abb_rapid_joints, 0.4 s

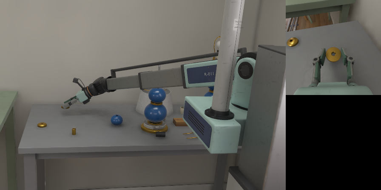R joints -29 73 260 260 61 -48 96, 898 647 779, 15 82 -55, 99 -17 0, 45. Torso joints 706. Base. Camera -983 609 1412, 94 -20 -29, -18 -98 7
MoveAbsJ [-29.4,72.7,259.6,260.5,60.7,-47.9,96.1], vmax, fine, tool0;
g_MoveTo 44.8;
Set_torso [705.6];
Set_base [0.0,0.0,0.0];

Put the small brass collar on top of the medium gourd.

MoveAbsJ [-26.5,77.8,210.5,211.3,57.3,-49.3,101.0], vmax, fine, tool0;
g_MoveTo 35.0;
Set_base [0.0,0.2,0.0];
